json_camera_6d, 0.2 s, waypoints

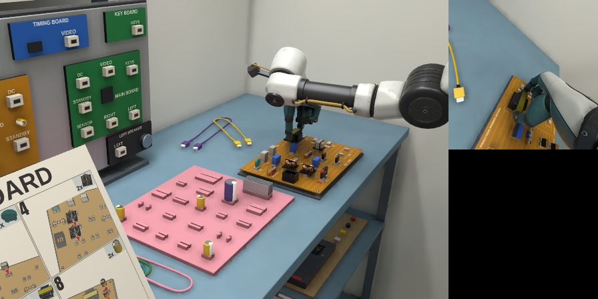R 185 -44 1224, -3 92 39, 55 -31 77, 28, tips 15 17 124, 16 75 125, 6 45 63, -10 43 56, -22 41 51. Base. Camera 489, 3 -92 -40
{"arm": {"position": [0.185, -0.044, 1.224], "rotation": [-0.833, -0.238, 0.500, 0.553, -0.315, 0.771], "gripper": 0.028, "thumb": [0.015, 0.017, 0.124], "index": [0.016, 0.075, 0.125], "middle": [0.006, 0.045, 0.063], "ring": [-0.010, 0.043, 0.056], "little": [-0.022, 0.041, 0.051]}, "base": [0.000, 0.000, 0.000]}

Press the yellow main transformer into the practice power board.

{"arm": {"position": [0.186, -0.042, 1.224], "rotation": [-0.833, -0.238, 0.500, 0.553, -0.315, 0.771], "gripper": 0.013, "thumb": [0.017, 0.030, 0.122], "index": [0.016, 0.062, 0.123], "middle": [0.006, 0.044, 0.063], "ring": [-0.010, 0.043, 0.055], "little": [-0.021, 0.041, 0.051]}, "base": [0.000, 0.000, 0.000]}
